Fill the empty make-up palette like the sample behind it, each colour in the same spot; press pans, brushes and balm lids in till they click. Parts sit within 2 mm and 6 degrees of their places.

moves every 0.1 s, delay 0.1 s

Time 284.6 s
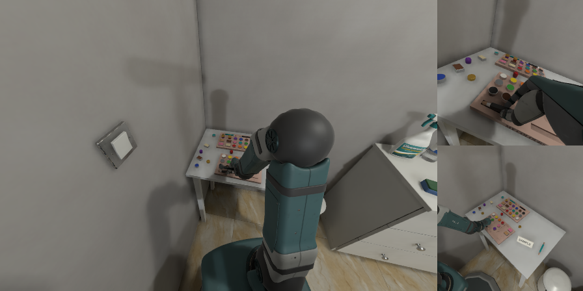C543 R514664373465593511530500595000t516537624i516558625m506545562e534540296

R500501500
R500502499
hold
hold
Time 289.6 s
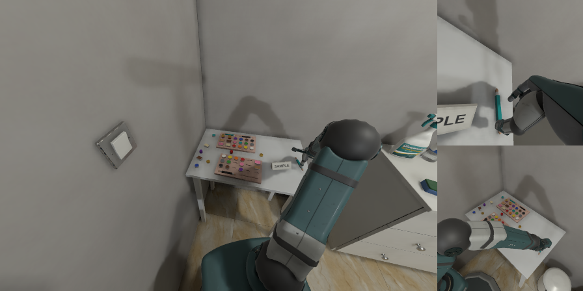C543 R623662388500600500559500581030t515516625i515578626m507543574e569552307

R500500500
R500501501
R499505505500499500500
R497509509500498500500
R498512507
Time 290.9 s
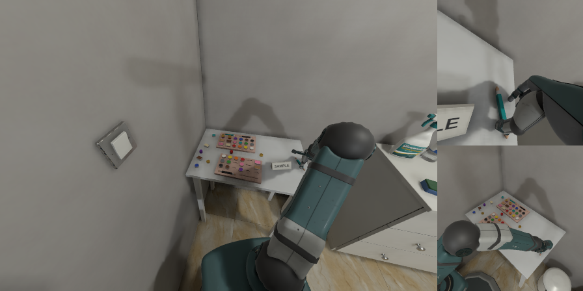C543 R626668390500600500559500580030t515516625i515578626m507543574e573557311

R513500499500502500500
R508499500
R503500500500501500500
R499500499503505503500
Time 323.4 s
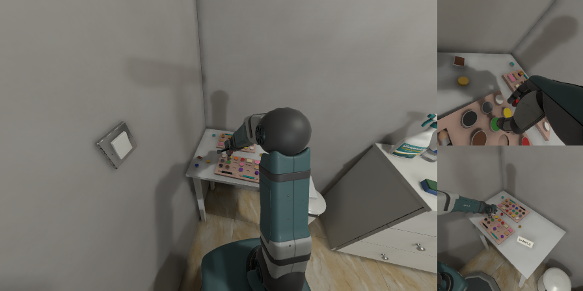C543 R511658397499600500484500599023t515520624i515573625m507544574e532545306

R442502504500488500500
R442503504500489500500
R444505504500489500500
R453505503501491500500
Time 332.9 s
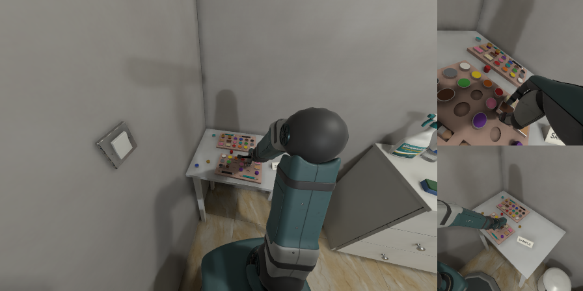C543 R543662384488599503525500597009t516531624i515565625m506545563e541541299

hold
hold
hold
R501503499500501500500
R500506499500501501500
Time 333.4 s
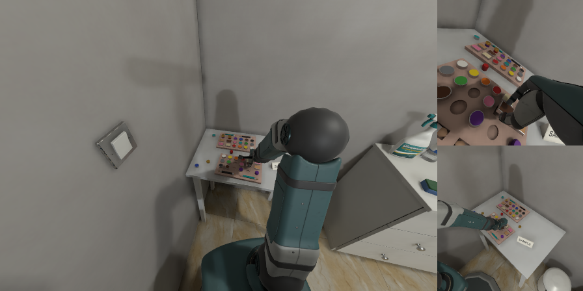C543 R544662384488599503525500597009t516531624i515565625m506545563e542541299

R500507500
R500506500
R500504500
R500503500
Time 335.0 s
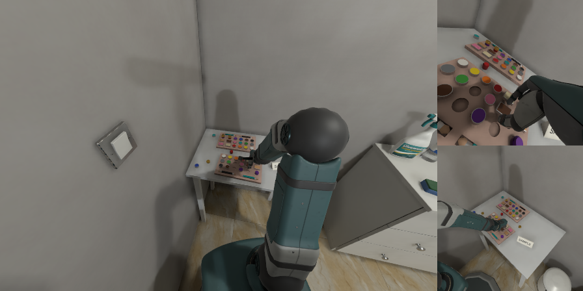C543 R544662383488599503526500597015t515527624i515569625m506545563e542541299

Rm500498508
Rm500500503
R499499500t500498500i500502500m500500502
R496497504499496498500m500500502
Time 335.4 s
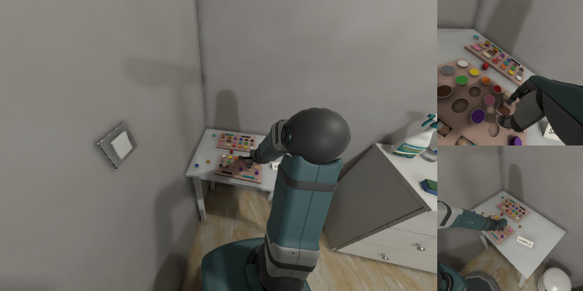C543 R544662383488599503526500597015t515525624i515568625m506543570e542541298

R493495509499492496500m500500502
R489495514499488494500m500500502
R485495517499486492500m500500502
R483497519500484492500m500501502
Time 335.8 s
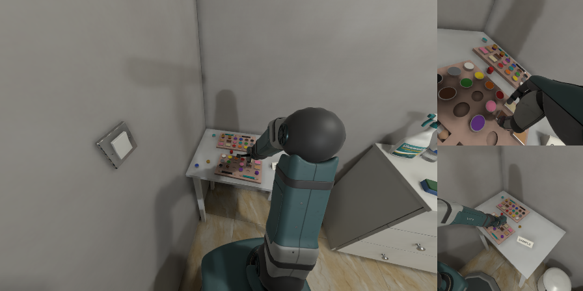C543 R541660387494600501513500599017t515524624i515570625m506543572e541541299

R483498519500484492500
R483499519500485492500
R483500519501485492500
R482500519501485492500
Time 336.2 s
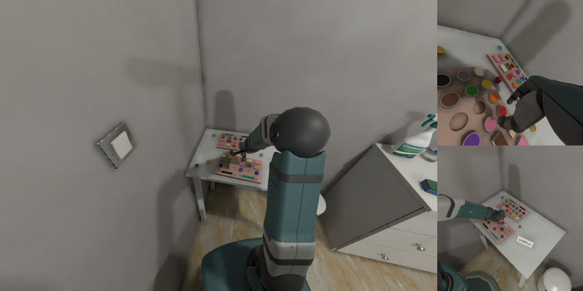C543 R535659395507600500490500600018t515524624i515570625m507544574e538544304

R483500518502485492500
R483500518503485492500
R483501518503486492500
R483502518503486492500
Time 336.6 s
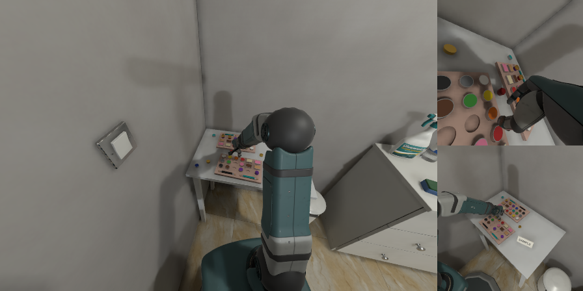C543 R528659404519598506469500595018t515524624i515570625m507544574e536547309

R484502517504486492500
R486502514504489493500
R489502510503491495500
R493502506502494497500
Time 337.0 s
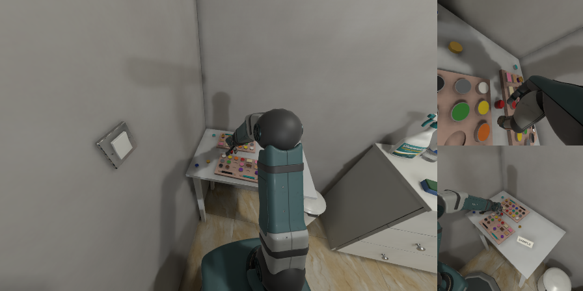C543 R523660411527595515452500588018t515524624i515570625m507544574e533550314

R495501504501497498500
R497500502501498499500
R499500501
hold
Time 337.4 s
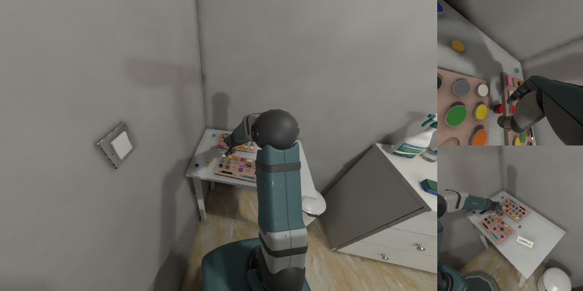C543 R521661412529594518447500585018t515524624i515570625m507544574e532551315

hold
R500506504i500501500
R499512508t500504500i500497500m500500499
R499515506t500499500i500501500m500500501
R499512502t500503500i500497500m500500499
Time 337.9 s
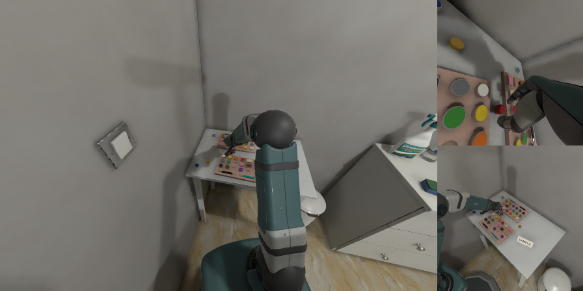C543 R521663414529594518447500585018t515524624i515570625m507544574e532553317

R500508500t500503500i500497500m500500501
R500505500
R500503500t500504500i500496500
Rt500503500i500496500
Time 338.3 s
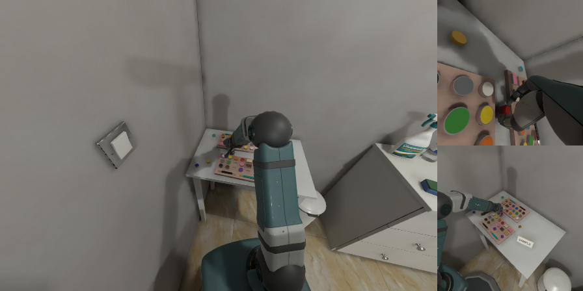C543 R521667415529594518447500585013t515528624i516567625m507543574e531555320

Rt500503500
Rt500503500i500496500
Rt500501500i500498500
Rt500505498i500495498m500500498
R500499500t500509497i501491497m500500497
R500492500m500500497
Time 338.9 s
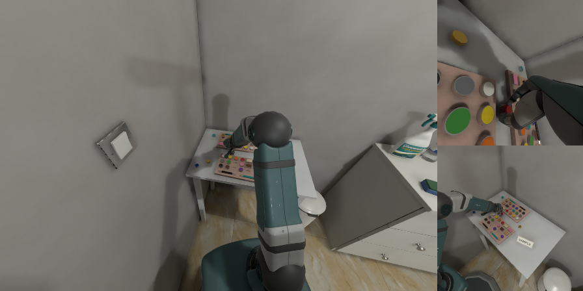C543 R520667415529594518447500585009t515530624i515564625m507544574e531555320

R501485498t501509498m500500497
R505482491500501500500m500500497
R510483482500502500500m500500497
R516487469500503500500m500500497
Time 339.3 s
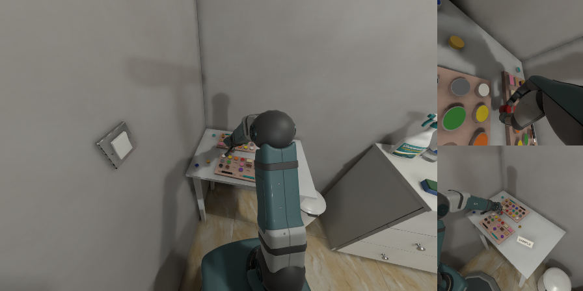C543 R521662413529594518448500585007t515531624i515563625m507544570e532552316

R521491460500504500500
R524495456500504500500i501491498m500500497
R524499455499504500500
R525502455499505500500m500500497
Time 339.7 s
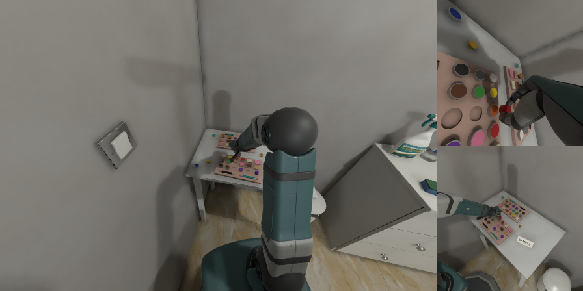C543 R529658398530594517452499588007t516531624i515563625m507544567e535544304

R524504457499505500500
R520505464499504500500
R516506473499503500500m500501498
R511506483500502500500
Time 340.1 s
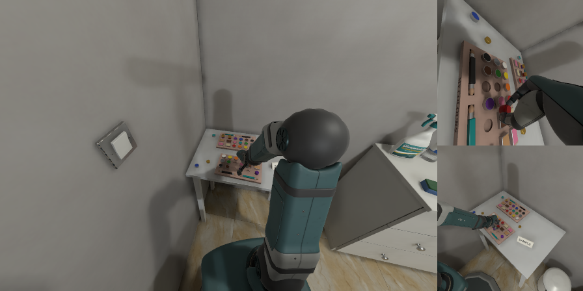C543 R538659380531594515458500591007t515531624i515563625m507544564e538539294

R507505490500502500500
R504503495
hold
hold
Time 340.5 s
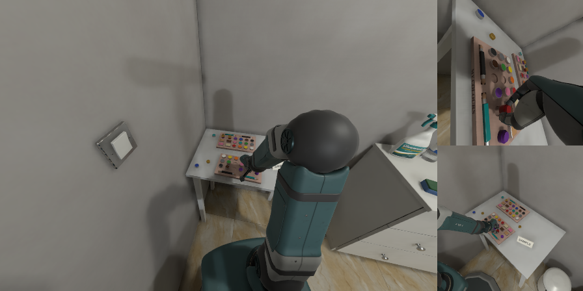C543 R541661374531594514461499592008t516531624i515563625m507545563e539538292

hold
R500503501
R500506501
R500507501
R500505500
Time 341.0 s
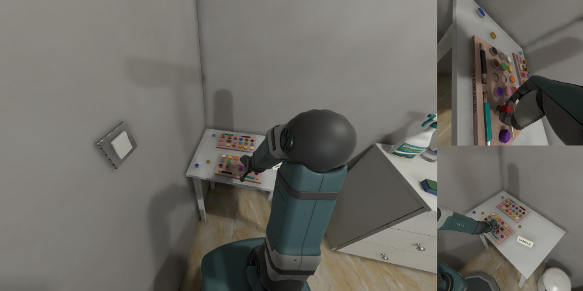C543 R541663374531594514461500592008t516531624i515563625m507545563e539539293

R500504500
R500504500
R500503500
Rt500507498i501493498
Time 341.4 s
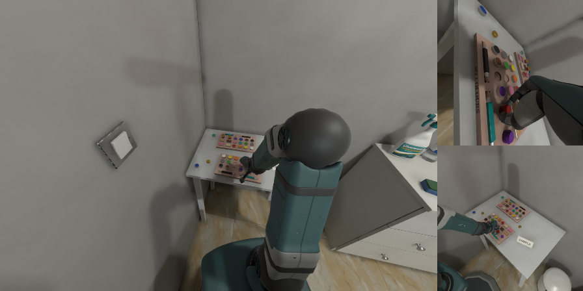C543 R541665375531594514461500592008t516531624i515563625m507545563e539540295

Rt500502499i500498499
Rt500499500i500501500
Rt500497500i500503500
hold
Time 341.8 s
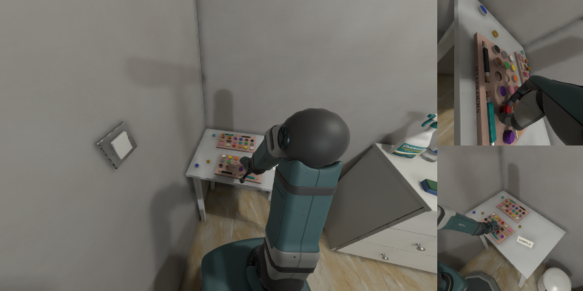C543 R541665374531594514461500592009t515530624i515564625m507545563e539540295

hold
R500499500t501495500i500505500m500500501
R500494500t500494500i500506500m500499505
R500490500m500499506
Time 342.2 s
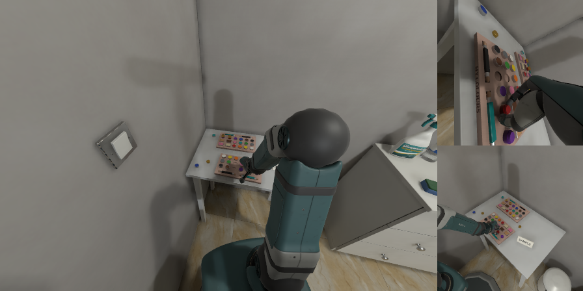C543 R541665374531594514461500592013t515527624i515567625m507545563e539540295

R500492500i500502500m499500506
Rm499500506
Rm500500505
Rm500500502
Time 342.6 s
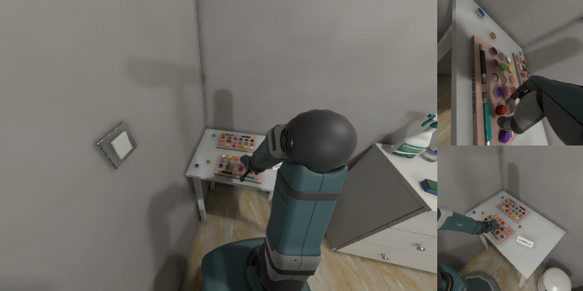C543 R541662374531594514461500592020t515523624i515571625m506544570e539539293

R501498501m500500502
R505492505499504502500m500500502
R510485511498508505500
R518484520498513507500
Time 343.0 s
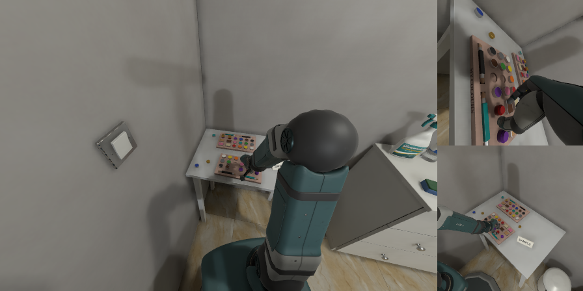C543 R542661375530594512463500593020t515522624i515571625m506544573e539538292

R525487528498516508500
R529493531498517508500
R529497531498517508500
R529500531499517508500
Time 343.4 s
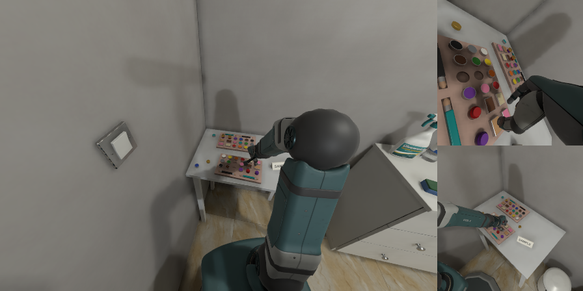C543 R551656386521598504483500599020t515522624i515571625m506544574e542540295

R530503531500517508500
R530507531501516508500
R529509529502515507500
R523510523502512506500
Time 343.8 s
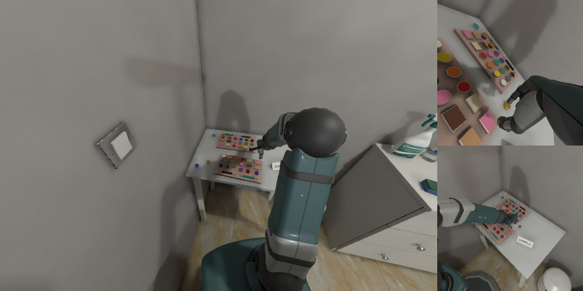C543 R562657399508600499508501600020t515522624i515571625m506544574e547545306

R517511516501510505500
R511509510501506503500
R507506506501504502500
R503503502
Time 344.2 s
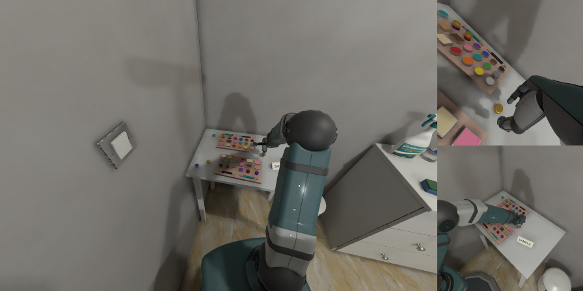C543 R570661407501600499523501597020t515522624i515571625m506544574e551551313

hold
hold
hold
R497505503500499500500
R494510505500498500500
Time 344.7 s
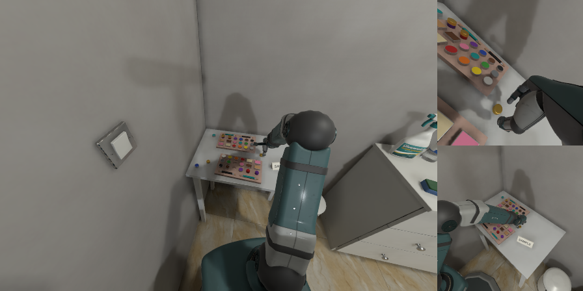C543 R570662407500600500525500597020t515522624i515571625m506544574e551551314

R495513504
R498511502t500504500i500496500
R499508500
R500505500i500496500
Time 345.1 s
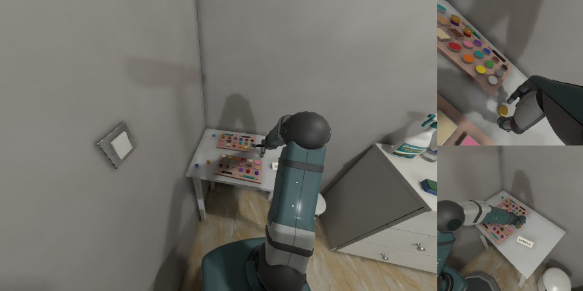C543 R569667409500600500523500597019t515523624i515571625m506544574e551554317

R500502500t500503500i500496500
R500501500i500496500
Rt500502500i500496500
R500500500t500503500i500496500
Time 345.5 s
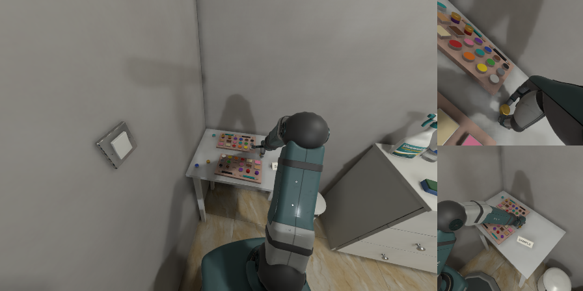C543 R569668409500600500523500597012t515527624i515566625m506544574e551554318

Ri500496500
Rt500499500i500499500
Rt500503500i500496499m500500499
Rt500507498i501492497m500500497
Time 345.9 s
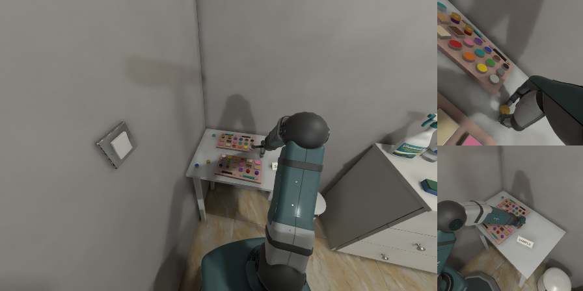C543 R569668409500600500523500597011t515527624i515564626m506544574e551554318

Rt501510498i502491497
Rm500500497
Rt501510498i501491498m500500497
Rm500500497
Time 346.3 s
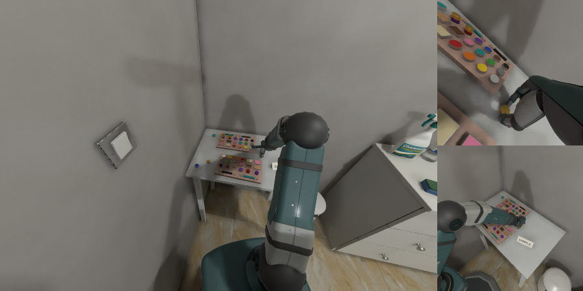C543 R569668409500600500523500597009t515529624i516562625m507544571e551554318

Rm500500497
R500498500m500500497
R500492500
R499485499m500500497
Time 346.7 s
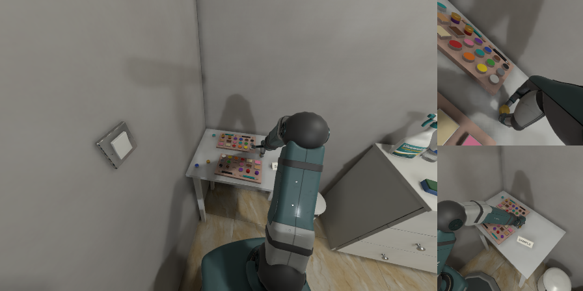C543 R569668409500600500523500597009t515529624i515562625m507544567e551554318

R496479494
R490478487500499500500m500500497
R481480477500497500500
R474485468500496500500
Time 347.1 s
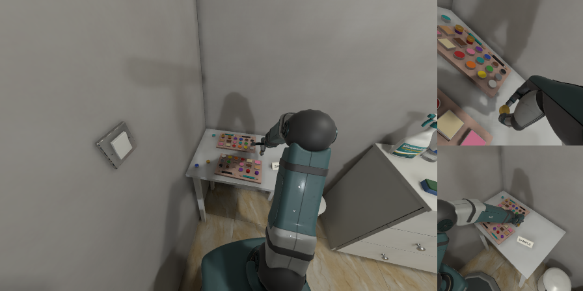C543 R566659405500600500522500598009t515529624i515562625m507544564e549550312

R470491462500495500500m500501499
R469496461500495500500
R468500461499494500500
R469504462499494500500
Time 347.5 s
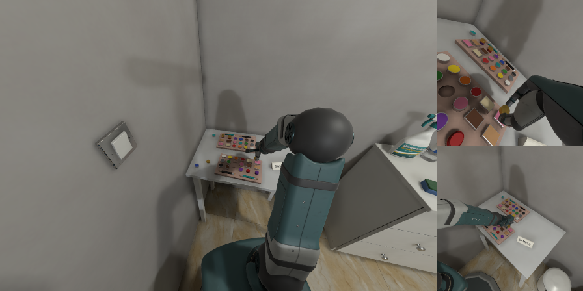C543 R554656389500600501515499599009t515529624i515562625m507545563e544542299

R474507468499495500500
R480508477499496501500
R486507486
R492505491500499500500
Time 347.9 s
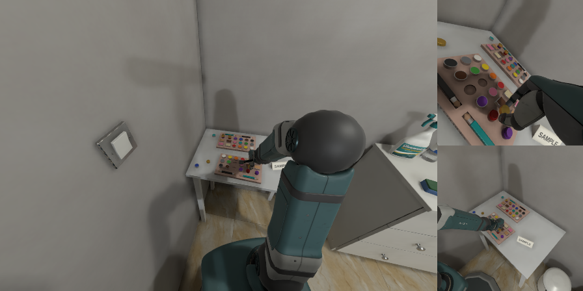C543 R544658377500600500508500600009t515529624i515562625m507545563e541538292

R496503496500499500500
R498501499
hold
hold
hold
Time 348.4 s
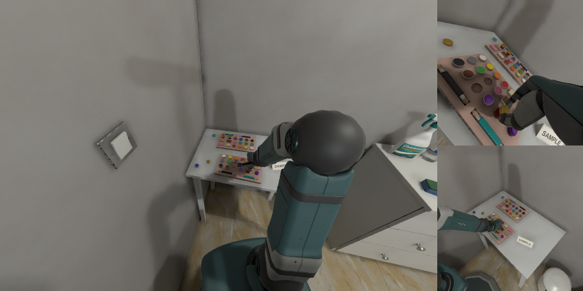C543 R542659375500600500507500600009t515529624i515562625m507545563e540538291

hold
R500502500
R499503501
R499504501
R500504500
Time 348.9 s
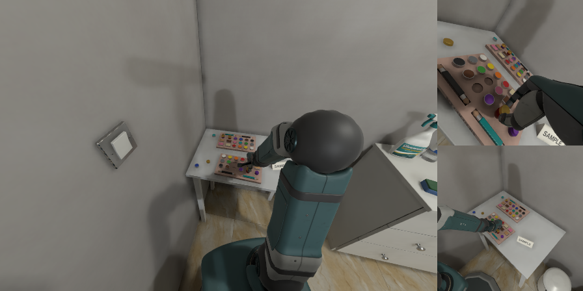C543 R542660375500600500507500600009t515529624i515562625m507545563e540538292

R500505500
R500505500
hold
Rt501508498i501493498
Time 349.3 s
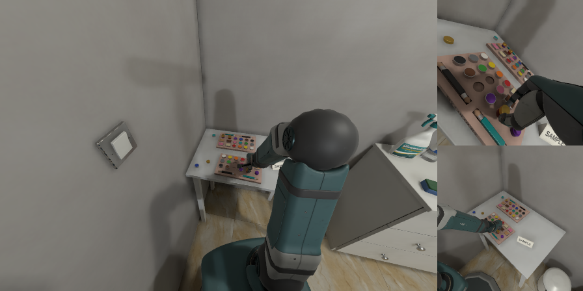C543 R542662375500600500507500600009t515529624i515562625m507545563e540539294

Rt500503499i500498499
Rt500499500i500501500
Rt500497500i500503500
Rt500496500i500505500
Ri500504500
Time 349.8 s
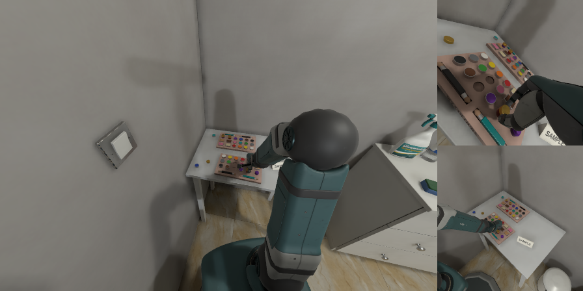C543 R542662375500600500507500600012t515527624i515564625m507545563e540539294

Ri500504500m500500502
Ri500502500m500499505
R500499500t500497500i500505500m500498507
R500494500i500504500m500499507
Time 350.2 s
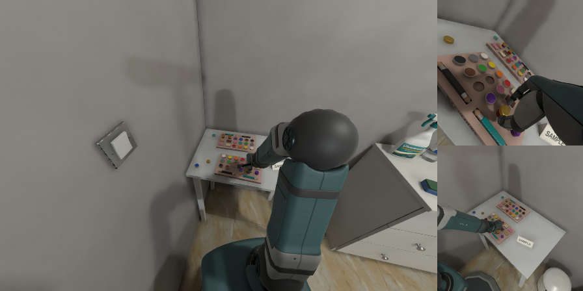C543 R542662375500600500507500600017t515524624i515568625m507545565e540539294

R500490500m499500506
R500492499
Rm500500503
hold
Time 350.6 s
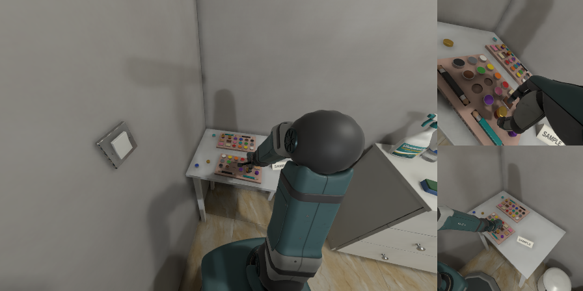C543 R542659375500600500507500600021t515522624i515573625m506543573e540538291

Rm500500501
R498499501t500501500
R489495504500497500500t500505499i500496499m500500499
R477491508500494500500t501500500i499500500m500501500
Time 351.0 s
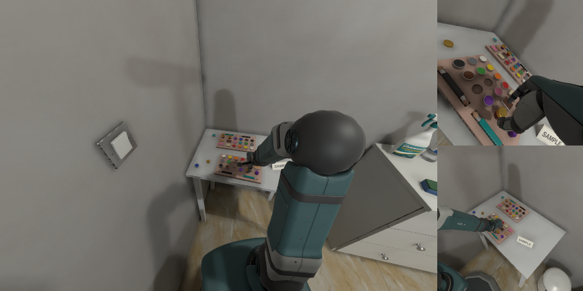C543 R541659375500600500506500600021t515522624i515573625m506543574e540538291

R464491513500491500500t500503500i500496500m500500499
R454494516500489500500t501506499i501493499m500500497
R449498517500488500500t500499500i501500500m500500501
R447500517500488500500i500502500
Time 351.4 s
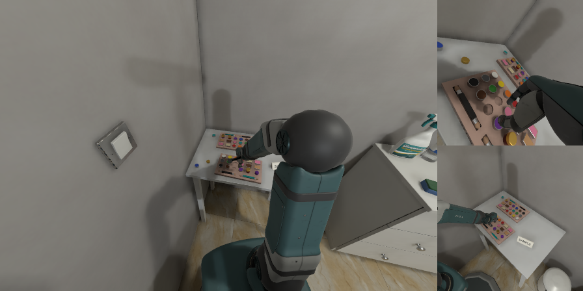C543 R526656381500600500492500600013t516527624i516567625m506543572e537538292

R447502516500489501500
R447503516500490501500t500498501
R447506516500490501500
R449508516501491500500
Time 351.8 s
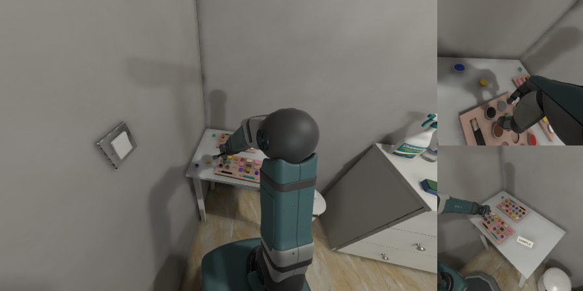C543 R504657388500600499476501597019t515523624i516571625m506544574e531542299

R458509513501492501500
R468509509500495501500
R479509505500497501500
R487507503
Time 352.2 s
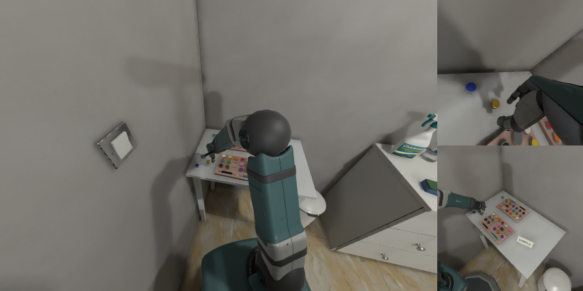C543 R489661393500600499467501594019t515523625i516571625m506544574e524547307

R493504501501499500500
hold
R500500500500500500500
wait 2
R496505502500499500500
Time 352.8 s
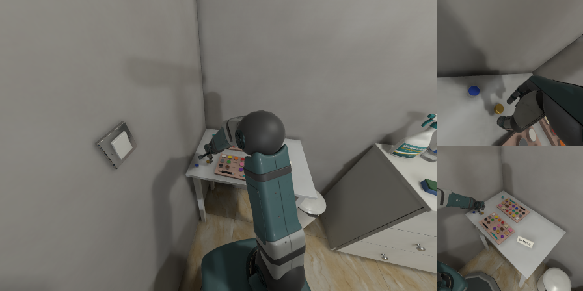C543 R486662394500600500466500594019t515523625i516571625m506544574e522548309

R492510504
R494512504500499500500
R498511501t500506500i500497501
R500508500
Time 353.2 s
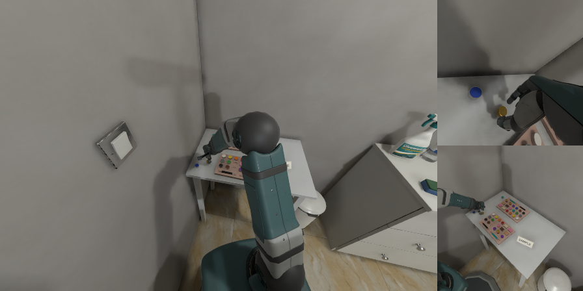C543 R484666395500600500464500593019t515523625i516571625m506544574e520550311

R500506500t500506500i500496500
Rt500505500i500493500
Rt500505500i500493500
Rt500505500
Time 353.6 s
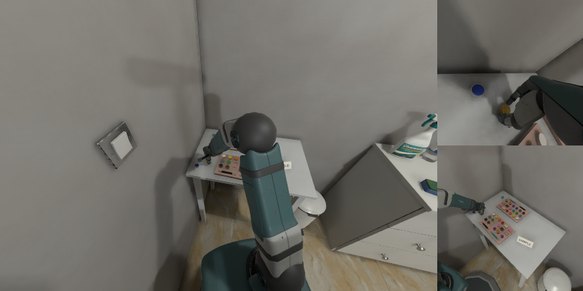C543 R484668395500600500464500593011t515529625i516567626m506544574e520552313

Rt500503499i500496499
R500499500t501507497i501493497m500500498
R500493500t501511496i502489496m500500497
R501485499
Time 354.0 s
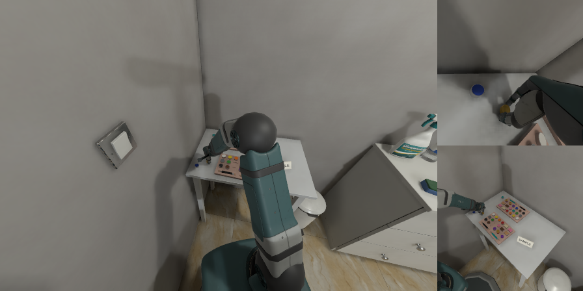C543 R484668395500600500464500593008t515530625i515564626m506544574e520552313

R508481497500501500500m500500497
R517480494500503500500i501490497m500500497
R530483490500505500500m500500497
R540486487500507500500m500500497
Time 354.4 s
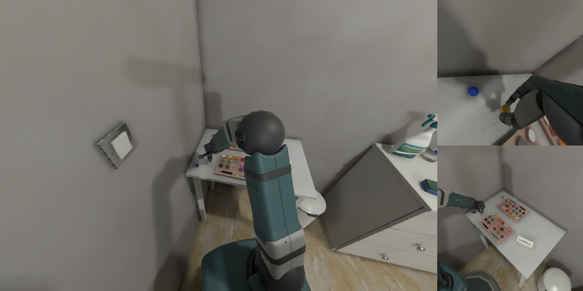C543 R488661394500600500466500594008t515531624i516564625m506544570e523547308

R545490485500508500500
R546493485499509500500m500500497
R547495485499509500500
R548497485500510500500m500500497
